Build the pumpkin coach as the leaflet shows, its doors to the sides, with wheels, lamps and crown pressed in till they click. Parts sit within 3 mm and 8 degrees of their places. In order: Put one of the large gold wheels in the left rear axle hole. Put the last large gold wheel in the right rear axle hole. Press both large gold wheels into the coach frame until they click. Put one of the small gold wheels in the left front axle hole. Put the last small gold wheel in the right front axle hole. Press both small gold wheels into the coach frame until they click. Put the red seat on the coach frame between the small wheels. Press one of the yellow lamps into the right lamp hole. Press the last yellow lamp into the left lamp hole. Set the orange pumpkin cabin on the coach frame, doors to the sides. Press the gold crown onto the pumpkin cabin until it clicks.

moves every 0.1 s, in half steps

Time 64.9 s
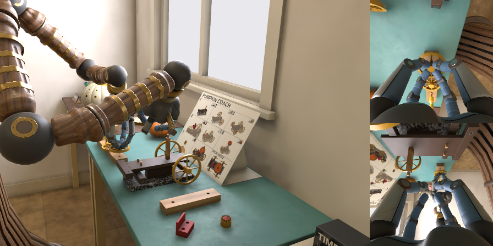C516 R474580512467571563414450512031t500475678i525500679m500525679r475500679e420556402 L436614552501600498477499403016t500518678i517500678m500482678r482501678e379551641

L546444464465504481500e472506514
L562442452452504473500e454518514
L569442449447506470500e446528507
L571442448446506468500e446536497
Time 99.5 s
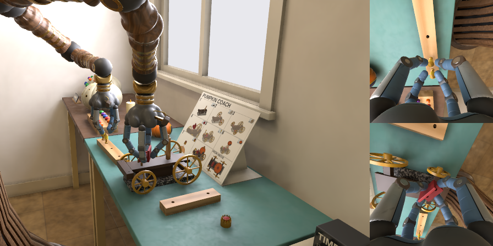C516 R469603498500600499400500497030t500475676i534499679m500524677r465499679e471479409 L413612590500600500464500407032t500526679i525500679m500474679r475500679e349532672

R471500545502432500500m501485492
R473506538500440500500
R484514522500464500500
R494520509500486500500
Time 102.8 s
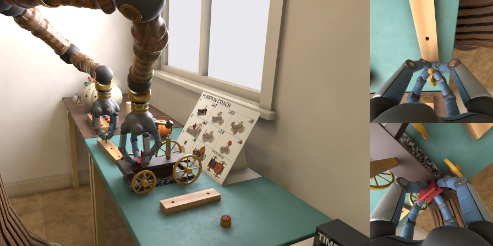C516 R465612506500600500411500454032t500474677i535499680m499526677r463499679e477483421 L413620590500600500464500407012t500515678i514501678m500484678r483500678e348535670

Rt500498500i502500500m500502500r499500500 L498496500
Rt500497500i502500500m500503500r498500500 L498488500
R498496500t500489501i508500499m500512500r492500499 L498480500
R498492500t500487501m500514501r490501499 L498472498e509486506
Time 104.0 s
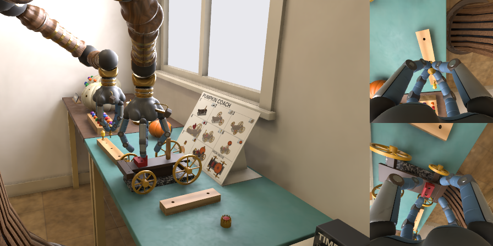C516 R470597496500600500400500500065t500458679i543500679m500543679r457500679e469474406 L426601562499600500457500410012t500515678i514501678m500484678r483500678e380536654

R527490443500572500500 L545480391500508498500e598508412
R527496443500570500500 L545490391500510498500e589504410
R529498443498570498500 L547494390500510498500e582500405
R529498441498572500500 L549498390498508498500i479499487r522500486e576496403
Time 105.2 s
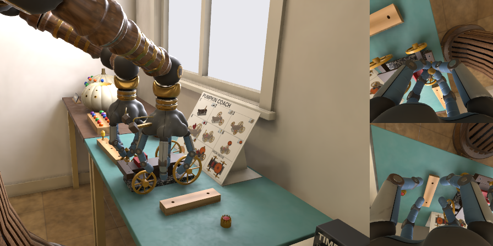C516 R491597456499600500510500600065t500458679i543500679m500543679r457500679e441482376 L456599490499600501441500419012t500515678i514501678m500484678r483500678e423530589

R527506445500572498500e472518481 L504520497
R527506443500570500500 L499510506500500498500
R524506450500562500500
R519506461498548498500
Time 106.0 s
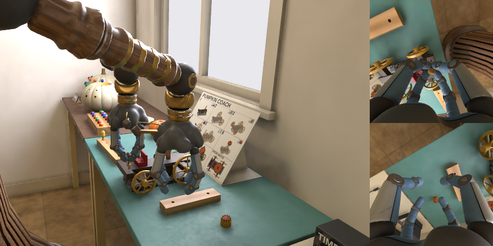C516 R499599440499600501570500572065t500458679i543500679m500543679r457500679e432488371 L457602489500600500441500419012t500515678i514501678m500484678r483500678e423531588

R496498501
hold
hold
L496498503
hold
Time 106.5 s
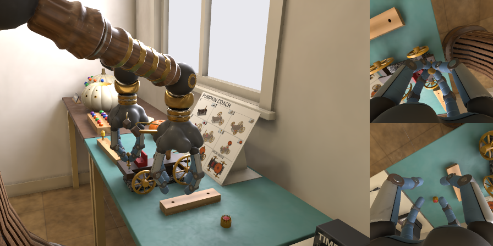C516 R499600440500600500569500572065t500458679i543500679m500543679r457500679e432488371 L457602490500600500441500419012t500515678i514501678m500484678r483500678e423531588

hold
hold
L496500501
L496502501
L496506503
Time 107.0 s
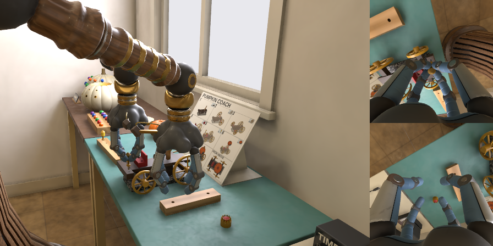C516 R499600440500600500569500572065t500458679i543500679m500543679r457500679e432488371 L457602490500600500441500419012t500515678i514501678m500484678r483500678e423531588

L497508505m498521487r523500485
L498510502
L498514500
L496514501
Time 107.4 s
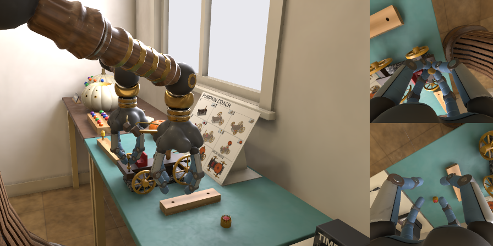C516 R499599440500600500569500572065t500458679i543500679m500543679r457500679e432488371 L457605490500600500441500419012t500515678i514501678m500484678r483501678e422532588

L496512501
hold
hold
hold
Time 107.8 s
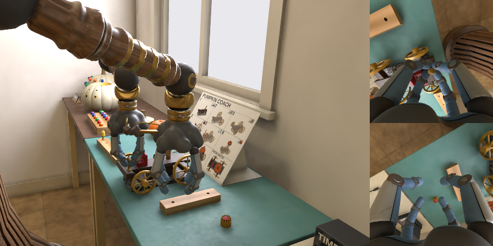C516 R499600440500600500569500572065t500458679i543500679m500543679r457500679e432488371 L457607490500600500441500419012t500515678i514501678m500484678r483501678e421533588

L498502500t500477485i467499476m499533476r535500474
L498504498t500466474i453499458m499547458r548500456
L498510498t500466472i452499456m499547456r549500454
L498514500m499548456
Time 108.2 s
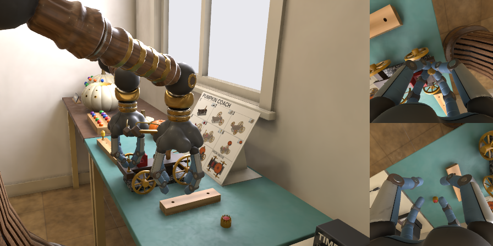C516 R499599440500600500569500572065t500458679i543500679m500543679r457500679e432488371 L457608489500600500441500419010t500514677i514500678m501484678r484500677e421534587

L496518501t500467474
L496524501i453499457
L496524501i452500455r547500457
L496522501
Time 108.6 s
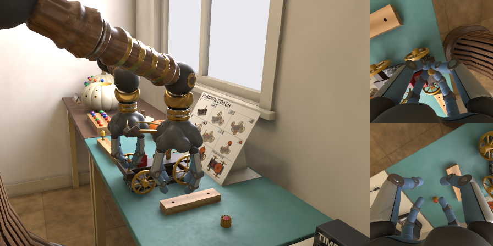C516 R499599440500600500569500572065t500458679i543500679m500543679r457500679e433488371 L458608489500600500441500419010t500514676i513500677m501484677r484500677e421534587

L496514501e500500500
L496504501e502496502
L496498501
L496494501
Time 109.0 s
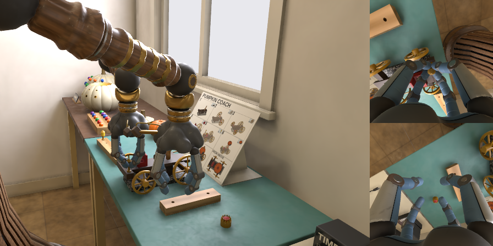C516 R499600440500600500569500572065t500458679i543500679m500543679r457500679e433488371 L458608490500600501441500419010t500514677i513500678m501484678r484500677e422533587

L496492501498500498500
hold
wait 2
L496494501t500474481i461500468m500539469r538500470
Lt500491495i485500492m500515492r515500492
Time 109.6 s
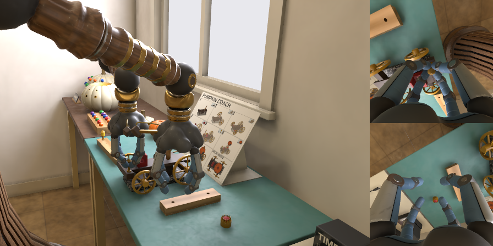C516 R499599440500600500569500572065t500458679i543500679m500543679r457500679e432488371 L458608490500600500441500419010t500514677i514500678m501484678r484500677e421534588

Lt500501500i501500500m500500501r500500501
L496496501t500501500m500499500r499500500
Lt500501499i501500499m500499499r499500499
L496496501t500501499i501500499m500499499r499500499
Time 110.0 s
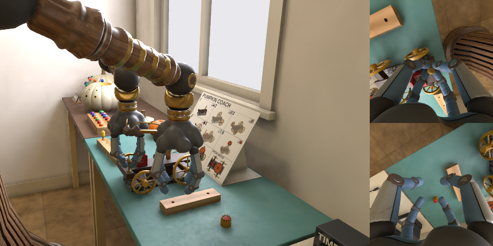C516 R499599440500600500569500572065t500458679i543500679m500543679r457500679e432488371 L457607489500600499441500419016t500517677i517500679m501481679r481500678e421534588

L496476503t500506500i506500499m500495499r495500499
L493456514t500507501i509500500m499494499r493500500
L479446545t500506502i509500500m499494500r494500501e501484545
L461448580t500503501i505500501m499497501r497500501e492490577
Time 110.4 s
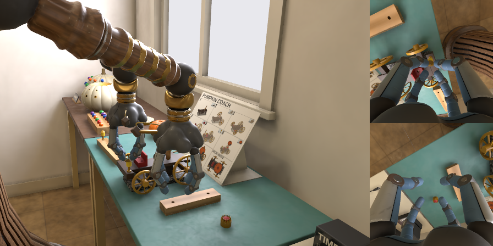C516 R499600440500600500569500572065t500458679i543500679m500543679r457500679e432488371 L455600494501600499441500419028t500523678i524500678m500476678r475500678e422532594

L452460602i501500501e477502595
L448474611t500501500e464508600
L446486615e454510602
L444496616r500500501e446510601
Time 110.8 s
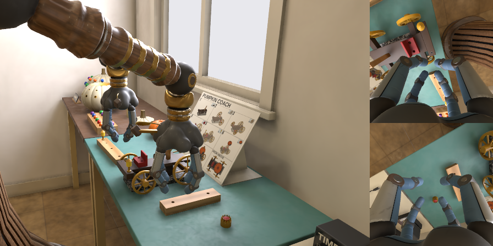C516 R499599441500600500569500572065t500458679i543500679m500543679r457500679e432488371 L445593517502600499441500419031t500525678i526500679m500474679r475500678e413533617

L444500616e439508601
L445500618e433502598
L445502618503500504500e424498597
L443502618e418494595
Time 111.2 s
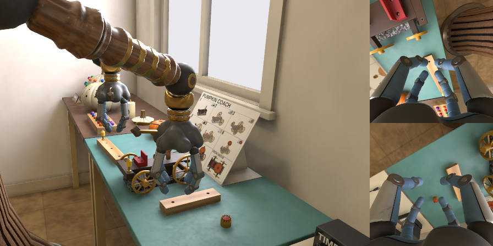C516 R499599440500600500569500572065t500458679i543500679m500543679r457500679e432488371 L433593543501600499441500419031t500525679i526500679m500474679r474500679e397534641

L444506616e411490594
L446512615e404484589
L446522615e395480585
L446530613e389478576
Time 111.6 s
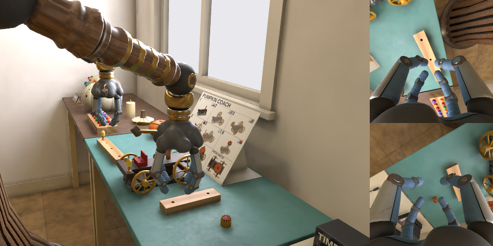C516 R499599440500600500569500572065t500458679i543500679m500543679r457500679e432488371 L422596568501600499441500419031t500525679i526500679m500474679r475500679e374531661

L446534613e386476569
L448536611e384470561
L449538607e386468550
L453538598e398470538
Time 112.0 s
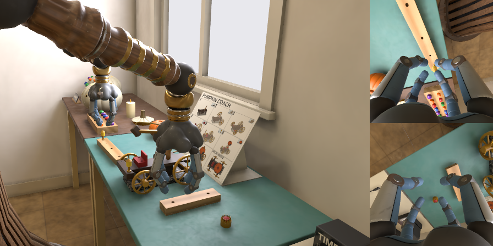C516 R499599440500600500569500572065t500458679i543500679m500543679r457500679e432488371 L410604592500600499441500419031t500525679i526500679m500474679r475500679e347525675

L468542564e437484519
L487542525
L497526505
hold
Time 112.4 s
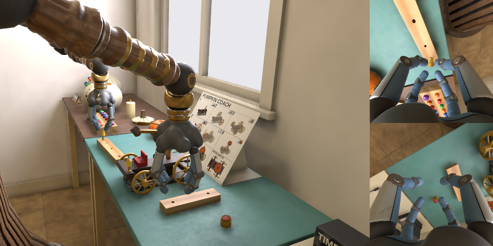C516 R499599440500600500569500572065t500458679i543500679m500543679r457500679e432488371 L406612601500600500441500419031t500525678i525500679m500474679r475500679e338524677

hold
hold
L496514503
L498530502
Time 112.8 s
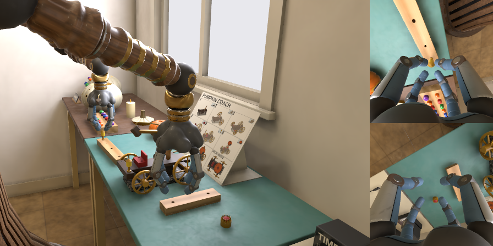C516 R499599440500600500569500572065t500458679i543500679m500543679r457500679e432488371 L406614601500600500441500419031t500525678i525500679m500474679r475500679e338525677

L498534500
L498530500t500498500i497500500m500503500r503500500
L498520500t500496500i495500500m500505500r506500500
Li495500500m500505500
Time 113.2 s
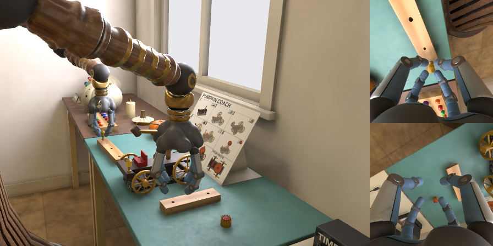C516 R499600440500600500569500572065t500458679i543500679m500543679r457500679e432488371 L406620601500600500441500419029t500524679i524500679m500476679r476500679e337528676

Lt500496501i494500500m500505500r506500500
Lt500496501i494500500m500505500r506500500
L498500500t500495500i494500500m500506500r506500500
Lt500494499i494500499m500506499r506500499
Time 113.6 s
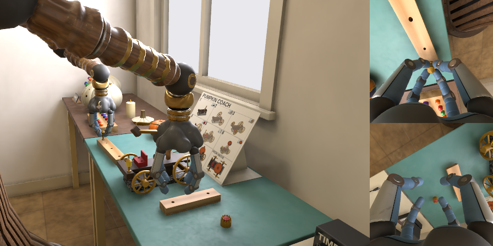C516 R499599440500600500569500572065t500458679i543500679m500543679r457500679e432488371 L406620601500600500441500419018t500519680i518500680m500482679r482500680e337528676

Li497500499m500502499r503500498
Lt500494496i489500494m500510494r512500493
Lt500488493i480500488m500519489r520500488
L498494500t500484490i474500484m500525485r526500484
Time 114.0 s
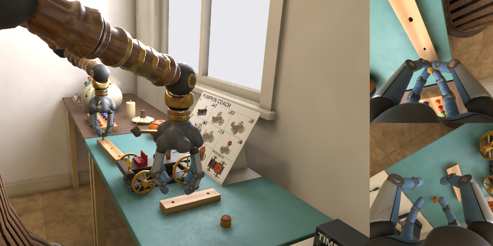C516 R499600440500600500569500572065t500458679i543500679m500543679r457500679e432488371 L406620601500600500441500419013t500516679i516500679m500484679r484500679e337528676

L496484501i475499484m500524485
L496474503
L498468500
L503462487t500485491e521488504
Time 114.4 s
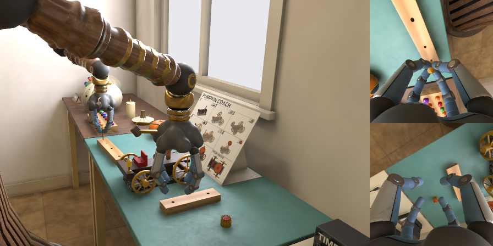C516 R499599440500600500569500572065t500458679i543500679m500543679r457500679e432488371 L406615601500600500441500419012t500516678i516500679m500484679r485500679e337526676

L512460469
L529468433
L543478401e605542454
L548484386e620544438
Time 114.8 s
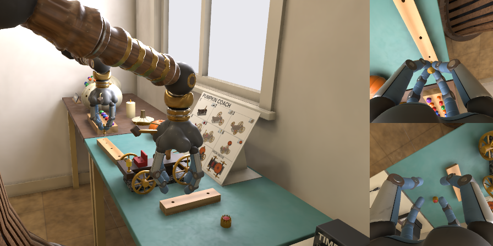C516 R499599440500600500569500572065t500458679i543500679m500543679r457500679e432488371 L413608587500600500441500419012t500515678i516500679m500484679r485500679e352530671

L548484386e616542429
L548484386e610538422
L546482386e605532417
L546482388e600524412
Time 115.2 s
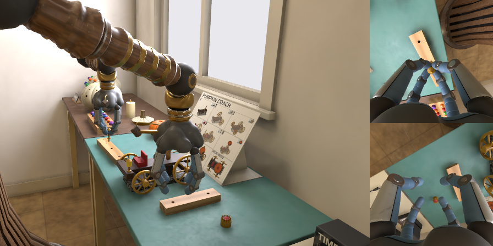C516 R499600440500600500569500572065t500458679i543500679m500543679r457500679e432488371 L424605561499600500441500419012t500515678i516500679m500484679r485500679e378538654

L548484388e595518409
L548484388e590512404
L548484388e584504403
L546482388e579496400
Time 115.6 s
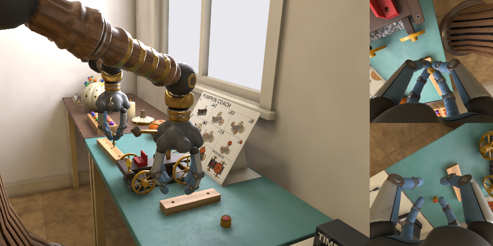C516 R499600440500600500569500572065t500458679i543500679m500543679r457500679e432488371 L434602539499600500441500419012t500515678i516500679m500484679r485500679e398541632

L547484390e571490399
L546486396e562488403
L539492410e550488414
L523508446e524496450
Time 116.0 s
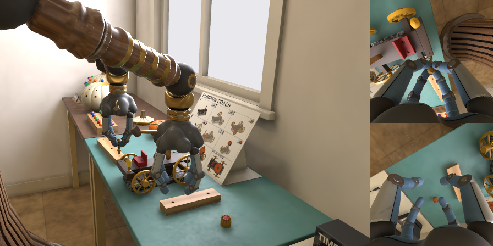C516 R499600440500600500569500572065t500458679i543500679m500543679r457500679e432488371 L445599513499600501441500419012t500515678i516500679m500484679r485500679e412538611

L508518482
L500514502
hold
hold
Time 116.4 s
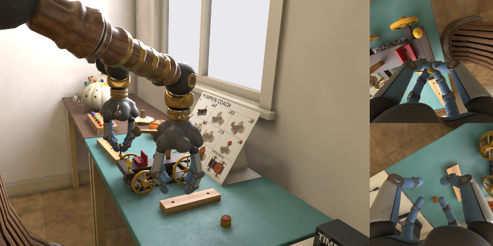C516 R499599441500600500569500572065t500458679i543500679m500543679r457500679e432488371 L446602510500600500441500419012t500515678i516500679m500484679r485500679e413539609

hold
L500500500
L500504502
L498506502500500498500
